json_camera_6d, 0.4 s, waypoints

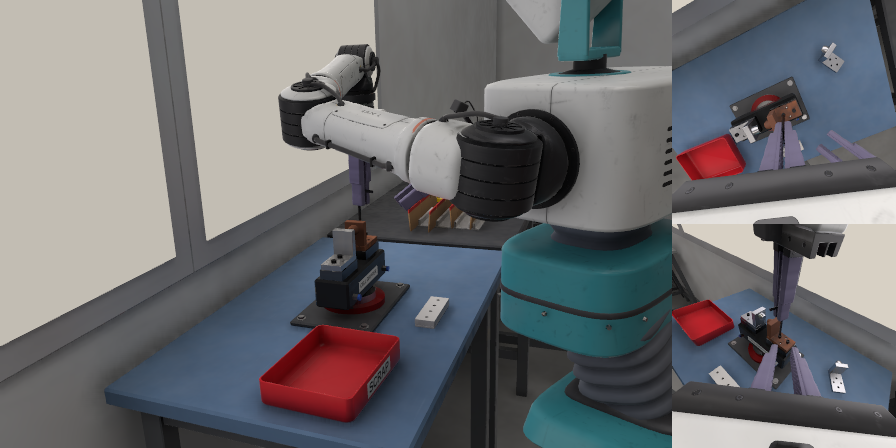R 138 -47 1254, -77 64 2, -19 -26 95, 24. L 49 -50 1218, 5 96 28, 63 -25 73, 4. Base. Camera 1355, -6 -96 -27
{"right": {"position": [0.138, -0.047, 1.254], "rotation": [-0.608, -0.727, -0.319, -0.189, -0.257, 0.948], "gripper": 0.024}, "left": {"position": [0.049, -0.050, 1.218], "rotation": [-0.772, -0.137, 0.620, 0.633, -0.246, 0.734], "gripper": 0.004}, "base": [0.000, 0.000, 0.000]}

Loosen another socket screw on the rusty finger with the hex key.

{"right": {"position": [0.138, -0.047, 1.254], "rotation": [-0.608, -0.727, -0.319, -0.189, -0.258, 0.948], "gripper": 0.024}, "left": {"position": [0.043, -0.050, 1.220], "rotation": [0.071, -0.282, 0.957, 0.996, -0.034, -0.084], "gripper": 0.000}, "base": [0.000, 0.000, 0.000]}
